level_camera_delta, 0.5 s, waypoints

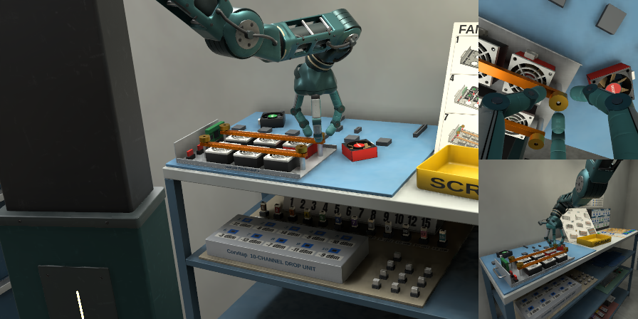R 126 494 1458, 0 100 0, 79 0 -61, 36, tips 0 -27 153, 23 13 152, -23 13 152. Base. Camera 1444, -4 35 94, 99 11 0

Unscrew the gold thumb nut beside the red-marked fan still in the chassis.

R501501500501498500489t500507500i496498500m504498500 B500500500
